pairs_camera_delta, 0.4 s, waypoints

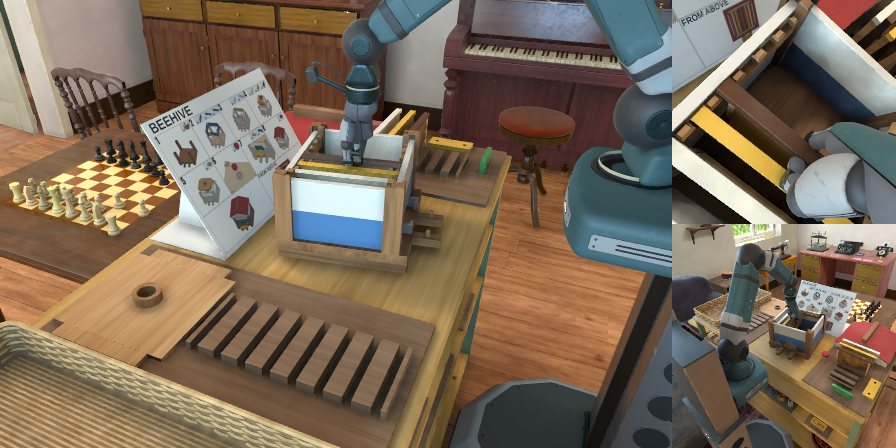R 23 -100 991, -19 98 -6, 24 11 96, 0, tips 24 77 97, 22 118 118, 5 40 64. Base. Camera 611, 0 -85 -53

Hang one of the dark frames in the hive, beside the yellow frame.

position x=+0 y=+3 z=+2 rotation rx=+0.0 ry=+0.0 rz=+0.1 thumb thumb_x=+0 thumb_y=+3 thumb_z=-4 index index_x=+0 index_y=-4 index_z=+2 middle middle_x=+0 middle_y=+0 middle_z=-1 | base forward=+0 left=+0 turn_left=+0.0
